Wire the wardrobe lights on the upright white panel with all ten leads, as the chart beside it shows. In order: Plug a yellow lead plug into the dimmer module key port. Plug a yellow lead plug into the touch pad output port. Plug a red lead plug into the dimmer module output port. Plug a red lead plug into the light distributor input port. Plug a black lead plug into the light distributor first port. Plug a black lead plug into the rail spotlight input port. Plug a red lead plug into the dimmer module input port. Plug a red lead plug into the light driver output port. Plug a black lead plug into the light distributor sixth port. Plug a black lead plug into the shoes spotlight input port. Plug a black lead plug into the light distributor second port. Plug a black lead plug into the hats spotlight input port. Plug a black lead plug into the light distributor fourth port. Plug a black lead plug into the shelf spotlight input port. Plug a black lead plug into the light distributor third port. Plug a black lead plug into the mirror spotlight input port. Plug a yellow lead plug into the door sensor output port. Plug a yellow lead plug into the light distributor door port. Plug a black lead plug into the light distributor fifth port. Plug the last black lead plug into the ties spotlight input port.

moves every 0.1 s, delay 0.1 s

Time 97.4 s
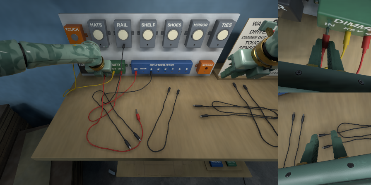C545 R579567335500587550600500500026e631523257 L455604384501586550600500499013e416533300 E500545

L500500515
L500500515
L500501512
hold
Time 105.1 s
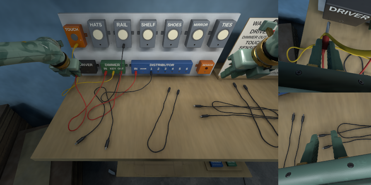C545 R579568335500587550600500500026e631523256 L423597376501587550600500499012e392528287 E500545

hold
L505501499501500500500
L510503500
L515507500502500500500
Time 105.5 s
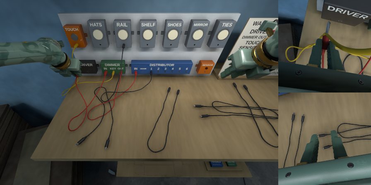C545 R579568335500587550600500500026e631523256 L424598376501586551600500499012e392528287 E500545

L516511502
L513513504502501500500
L508511507502501500500
L504506507502500500500
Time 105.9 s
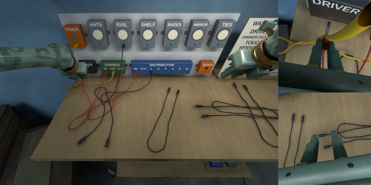C545 R579568335500587550600500500026e631523256 L430602377501585553600500499012e395530289 E500545

L501502507
L500499507
L500499508
L500499510
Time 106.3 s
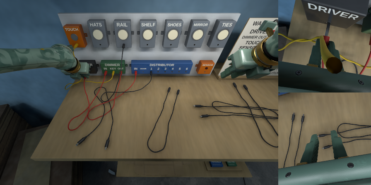C545 R579568335500587550600500500026e631523256 L430604380500584554600500499012e397532291 E500545

L501500511
L501499512
L501499515
L501500513
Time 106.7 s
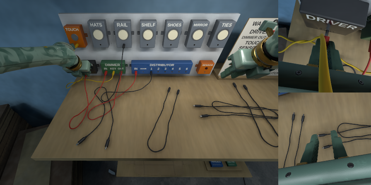C545 R579567335500587550600500500026e631523257 L430604385500585553600500499012e401534294 E500545

L501500513
L501500513
L501500511
hold
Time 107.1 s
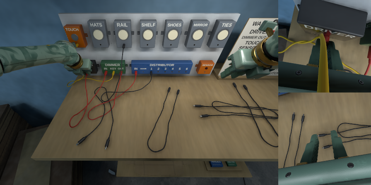C545 R579567335500587550600500500026e631523257 L430604388500585553600500499012e404535296 E500545

hold
hold
R496505505500502500482 L501499504
R491510510500504500500 L500499500501500500512
R482518517499506500500 L501499500
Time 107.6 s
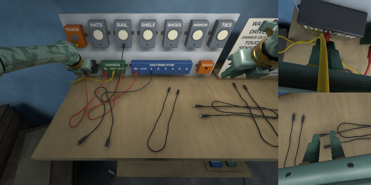C545 R579568335501586550600500499006e630523258 L430604388500585553600500499012e404535296 E500545

R475525522499508501500 L500499499
R469530526500510501500 L499493496
R466532528500510500500 L499487491e491487493
R465533528500510500500 L499479479e481480486
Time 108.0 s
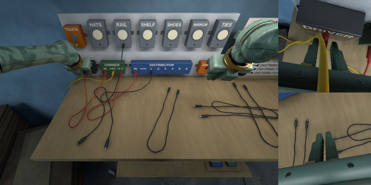C545 R570578344506587549599500487006e622522271 L430602387500585553600500499024e403534294 E500545

R466535528501510501500 L499473465500500500503e473474479
R470540524501510501500 L496470454
R476543519500510500500 L494470449
R485543512500510500500 L493470448498500500500
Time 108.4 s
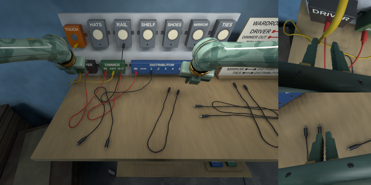C545 R556593356514587547596500473006e605526288 L430592374500584554600500499027e392525286 E500545

R492538506501509501500 L492469448
R498527502501507501500 L491468449498500500500
R500516500501505500520 L491468451498500499500
R500507499e495501502 L491471457e481493465
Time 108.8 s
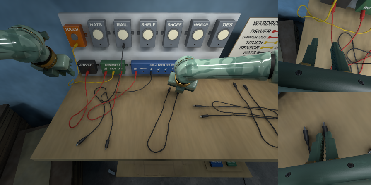C545 R552609360520587545592500461006e596534295 L426579353500585553600500499027e379519270 E500545

L492476464498500500500
L495484475
R501500500 L498490484498500500500
L499495492
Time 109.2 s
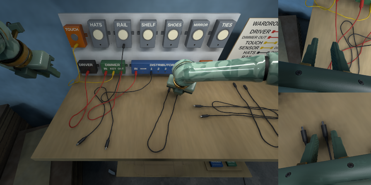C545 R552611360521587546591500459026e594535296 L423569338501585552600499499027e372518258 E500545

hold
hold
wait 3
R501501500
R501504501500499500500
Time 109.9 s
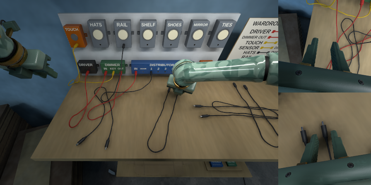C545 R552611360521587546591500459026e594535295 L423568336501586551600499499027e371517257 E500545

R502505502
R502505502500499501500
R501505502500499501500
R501505502500499500500
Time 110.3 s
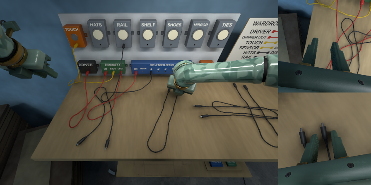C545 R552613361520587546592500460026e595536295 L423568336501586551600499499027e371517257 E500545

R501504503
R502503503
R503503503
R503503503
